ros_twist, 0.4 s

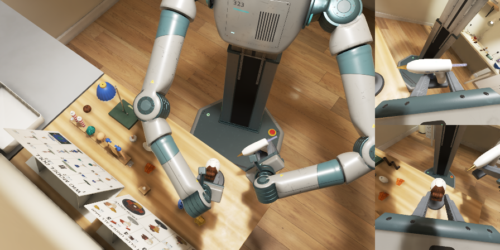R 527 -16 151, -65 -2 -76, -4 100 1, 44. L 368 143 193, -82 -14 -55, -50 64 59, 47. Base. Camera 978 92 1423, -44 -18 -88, -32 95 -3

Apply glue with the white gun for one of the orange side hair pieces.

right_twist: {linear: {x: 0.060, y: -0.007, z: 0.058}, angular: {x: 0.00, y: 0.01, z: 0.00}}
right_gripper: {position: 0.041}
left_twist: {linear: {x: 0.086, y: -0.105, z: -0.013}, angular: {x: -0.09, y: 0.03, z: 0.04}}
left_gripper: {position: 0.046}
cmd_vel: {linear: {x: 0.000, y: 0.000}, angular: {z: 0.000}}
